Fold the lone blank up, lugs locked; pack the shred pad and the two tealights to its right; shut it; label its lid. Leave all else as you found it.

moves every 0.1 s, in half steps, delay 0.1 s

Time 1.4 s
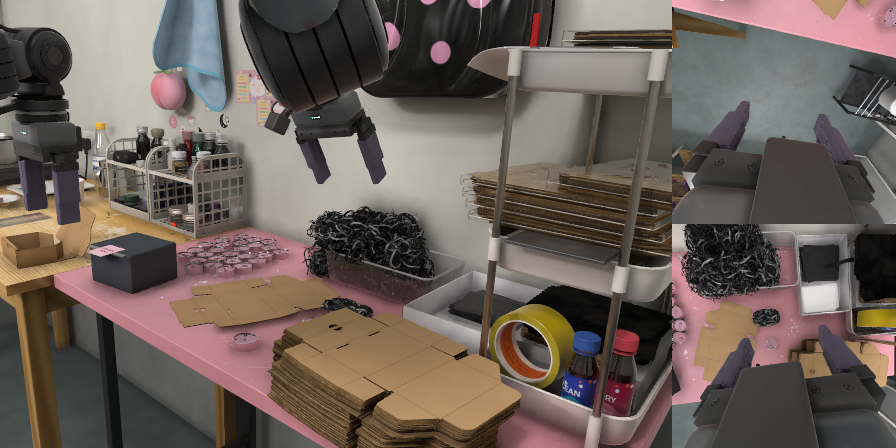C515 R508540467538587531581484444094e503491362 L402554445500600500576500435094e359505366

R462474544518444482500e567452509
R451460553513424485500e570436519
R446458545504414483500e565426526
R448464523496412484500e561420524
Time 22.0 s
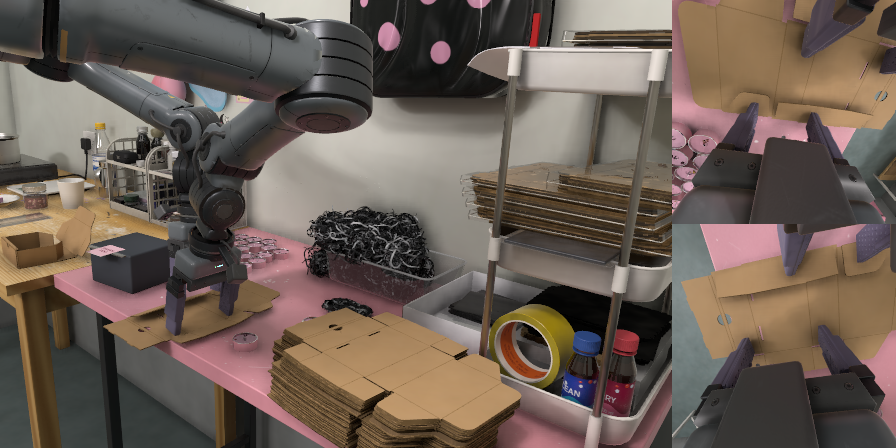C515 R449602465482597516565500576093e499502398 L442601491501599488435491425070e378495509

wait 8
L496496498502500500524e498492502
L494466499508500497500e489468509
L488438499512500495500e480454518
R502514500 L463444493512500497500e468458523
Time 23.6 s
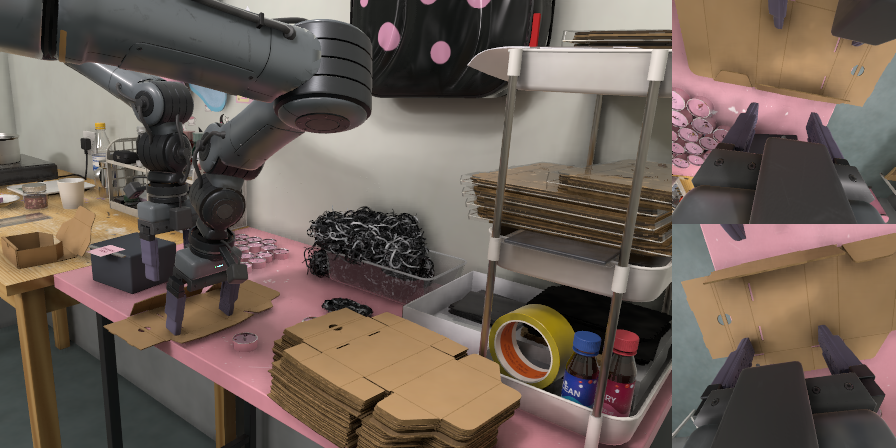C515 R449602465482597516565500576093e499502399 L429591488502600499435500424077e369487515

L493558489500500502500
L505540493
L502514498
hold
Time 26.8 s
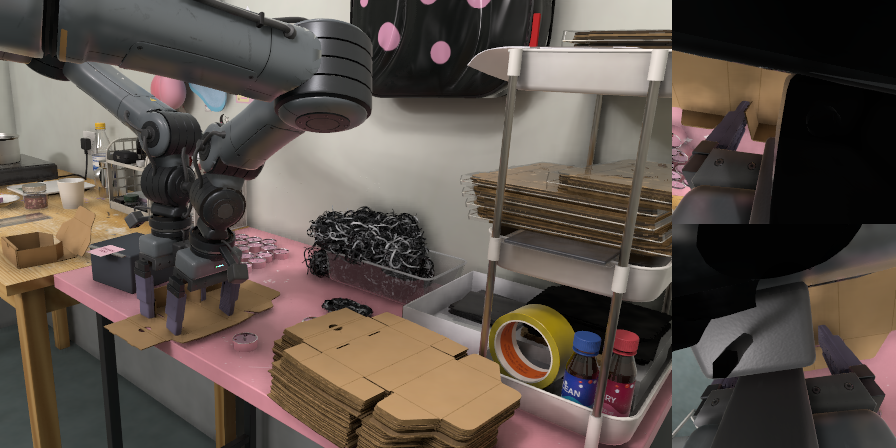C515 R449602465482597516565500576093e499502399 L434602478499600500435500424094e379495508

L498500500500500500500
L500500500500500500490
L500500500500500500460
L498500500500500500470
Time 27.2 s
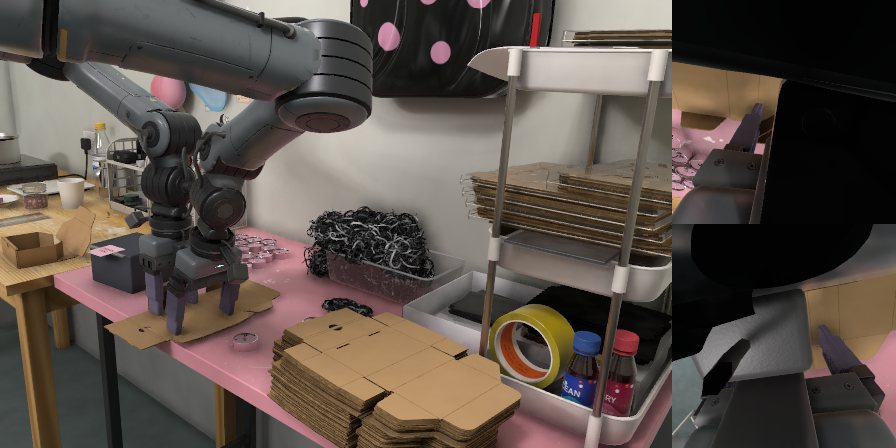C515 R449602465482597516565500576093e499502399 L435602478499600500435499424054e379495508

hold
hold
hold
hold
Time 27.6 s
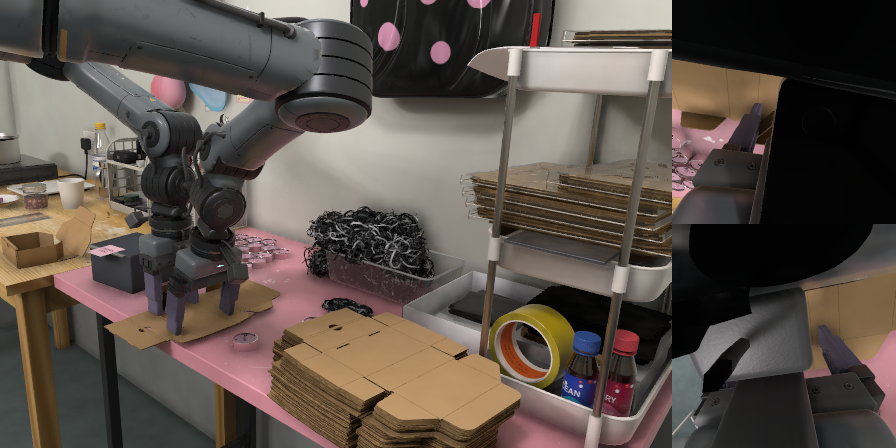C515 R449602465482597516565500576093e499502399 L434602478499600500435499424047e379495508

hold
hold
hold
L496500502
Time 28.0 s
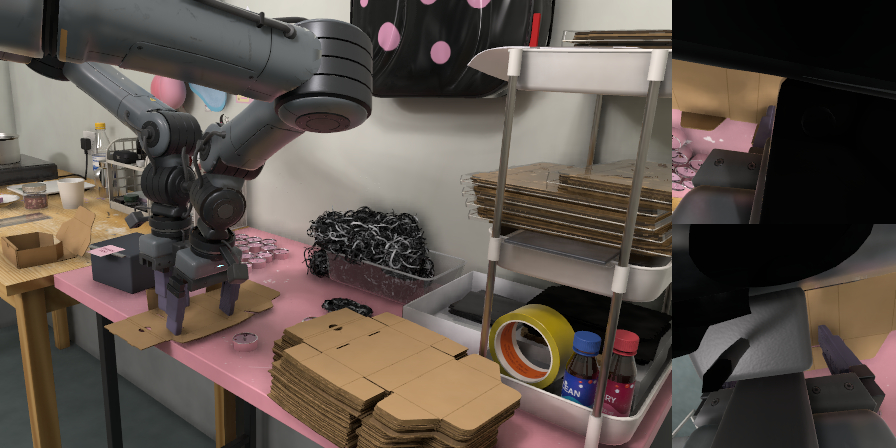C515 R449602465482597516565500576093e499502399 L434602478499600500435499424024e379495508

L494500505
hold
hold
hold
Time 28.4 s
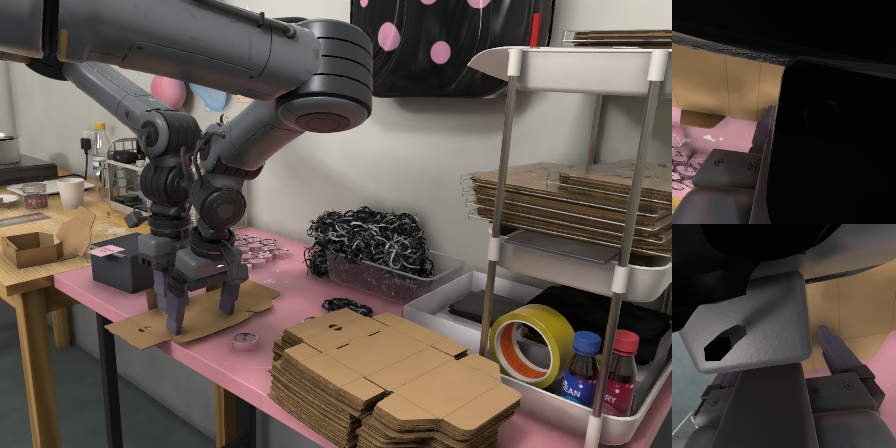C515 R449602465482597516565500576093e499502399 L434602478499600500435499424024e379495508

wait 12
L498502500500500500540
L498502500500500500540
L498500500500500500540
L500500500500500500540
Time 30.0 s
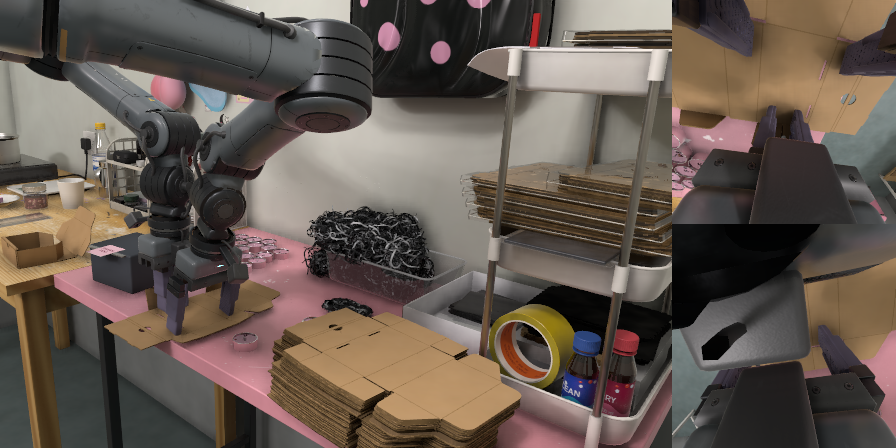C515 R449602465482597516565500576093e499502399 L434602478500600500435499424029e378495509

L500500500500500500540
L498500500500500500540
L498500500500500500530
hold
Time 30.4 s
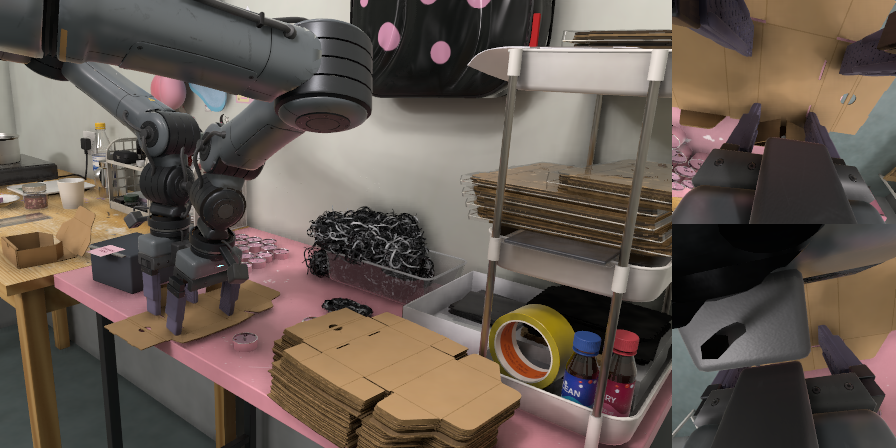C515 R449602465482597516565500576093e499502399 L434602478500600500435499424067e378495509

hold
hold
L496498502
L479492516
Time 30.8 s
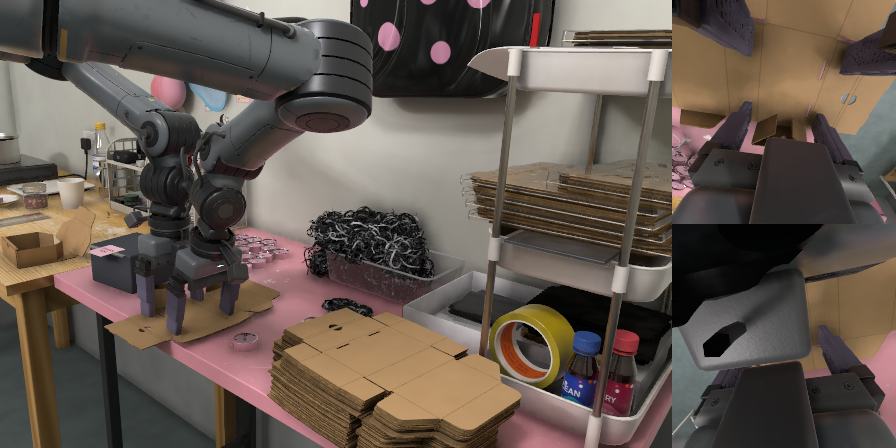C515 R449602465482597516565500576093e499502399 L434602478500600500435499424088e378495509

L463484532
L455476538
L459474536
L476482520
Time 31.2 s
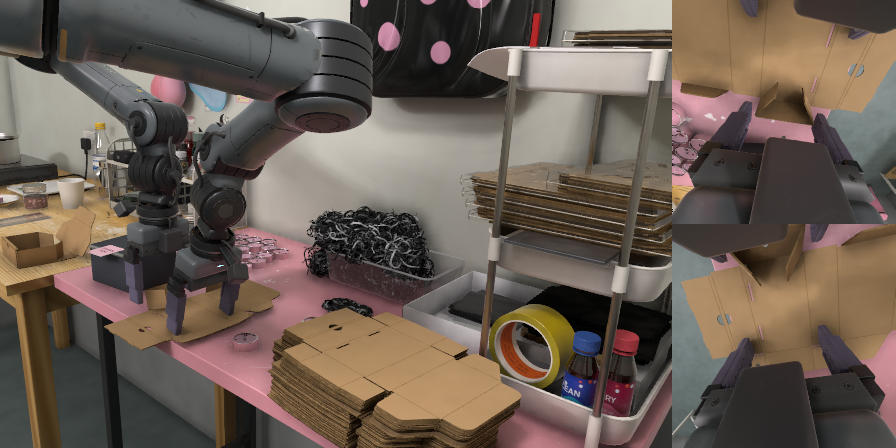C515 R449602465482597516565500576093e499502399 L426598485500600500435500424088e371492513

L491494507
hold
L498502500500500500464
hold
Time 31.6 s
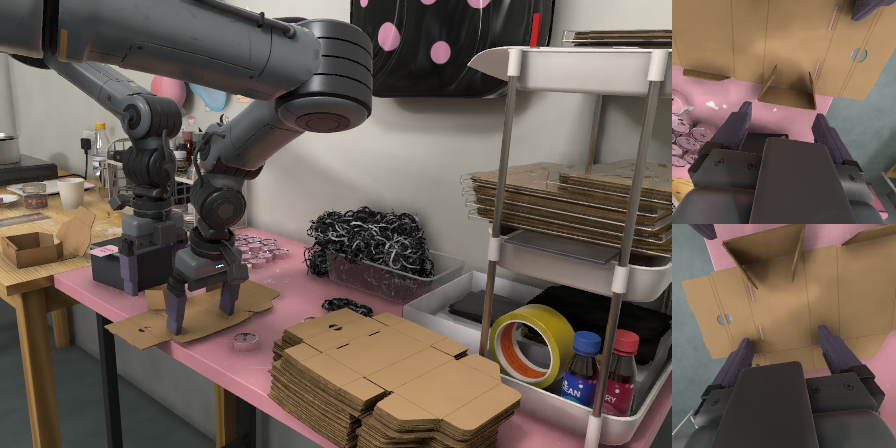C515 R449602465482597516565500576093e499502399 L424597487500600500435500424088e367490515

L500500500
hold
hold
hold
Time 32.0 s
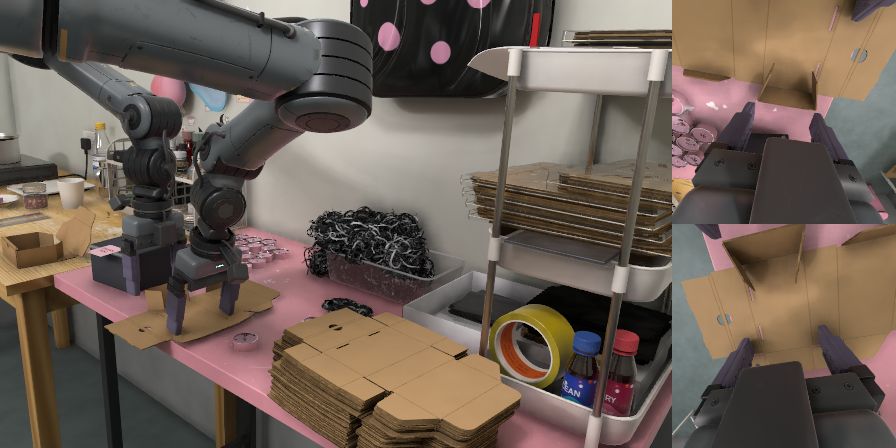C515 R449602465482597516565500576093e499502399 L424597487500600500435500424065e367490515

hold
hold
L500500498
L509500491
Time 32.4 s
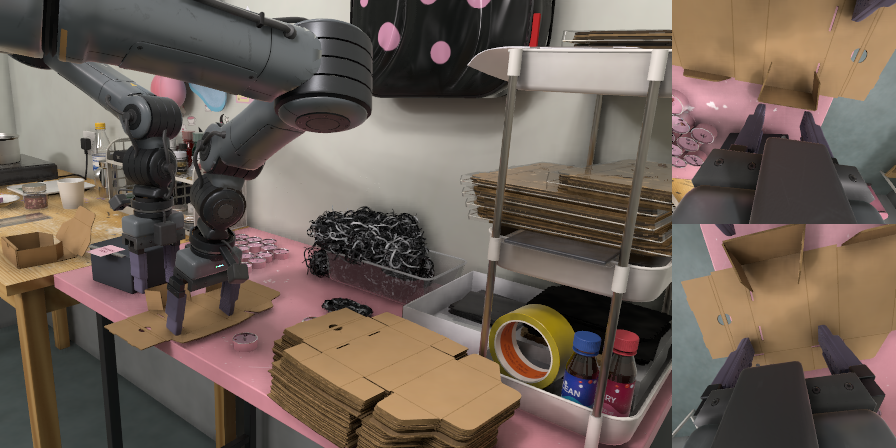C515 R449602465482597516565500576093e499502399 L424597486500600500435500424052e367490515

L517498484e523496490
L513498487
hold
hold
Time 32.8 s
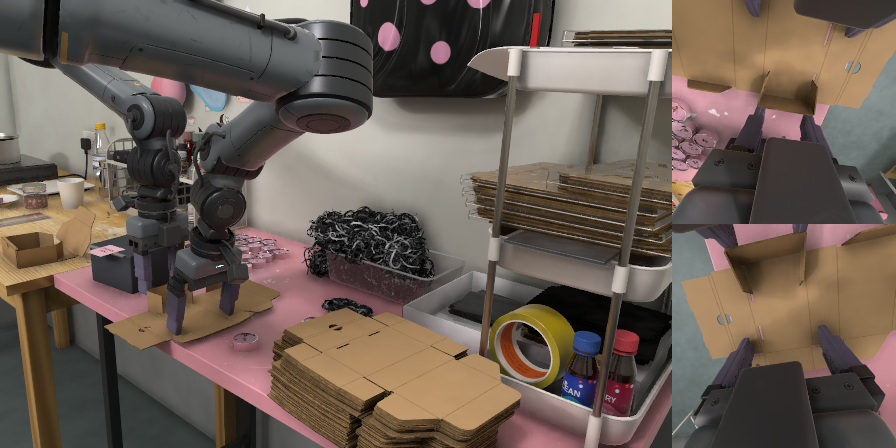C515 R449602465482597516565500576093e499503399 L427596484500600500435500424052e371490514

hold
hold
hold
hold
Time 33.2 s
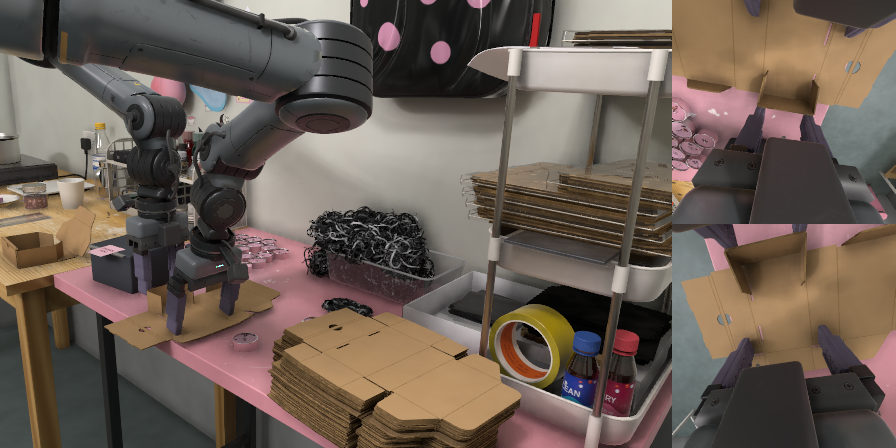C515 R449602465482597516565500576093e499502399 L427596484500600500435500424052e371490514

hold
hold
hold
hold
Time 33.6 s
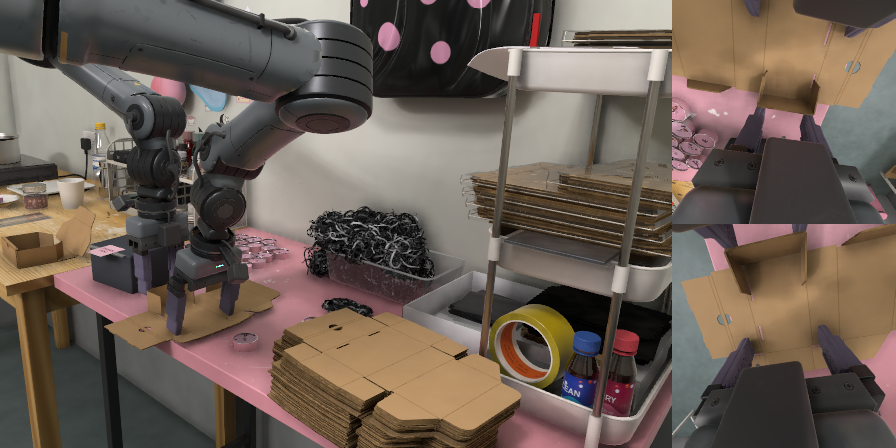C515 R449602465482597516565500576093e499502399 L427596484500600500435500424052e371490514

hold
hold
hold
hold
